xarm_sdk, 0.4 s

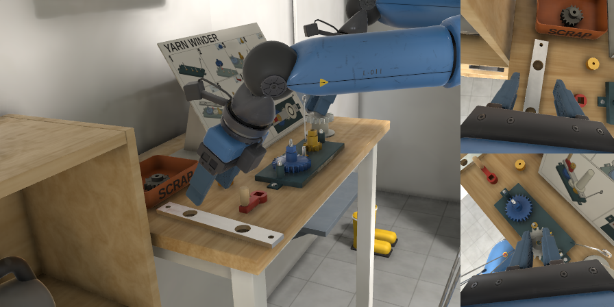R 441 15 111, 29 45 -85, 84 -54 1, 20. L 479 365 68, 55 -4 -83, -9 -100 0, 60. Base. Camera 79 903 357, 52 -79 -33, -85 -53 -8
right.set_servo_cartesian([440.9, 15.1, 111.1, 179.4, -32.3, 57.6])
right.set_gripper_position(183)
left.set_servo_cartesian([478.5, 365.4, 68.4, -179.8, -33.7, -5.0])
left.set_gripper_position(545)
base.move(0.0, 0.0, 0.0)

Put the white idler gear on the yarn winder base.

right.set_servo_cartesian([457.1, 59.5, 84.3, 179.6, -32.5, 64.5])
right.set_gripper_position(2)
left.set_servo_cartesian([478.5, 365.5, 68.4, -179.8, -33.7, -5.0])
base.move(0.0, -0.1, 0.0)
